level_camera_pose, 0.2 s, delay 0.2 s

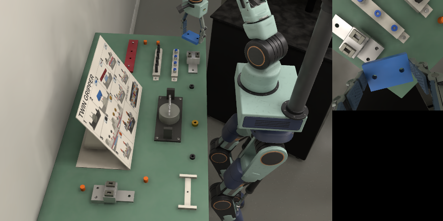R 134 1053 1467, 0 100 1, -78 -1 62, 83. Base. Camera 1144, 1 73 69, 100 -1 0
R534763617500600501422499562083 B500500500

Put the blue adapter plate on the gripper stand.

R527755594500600501435500576074
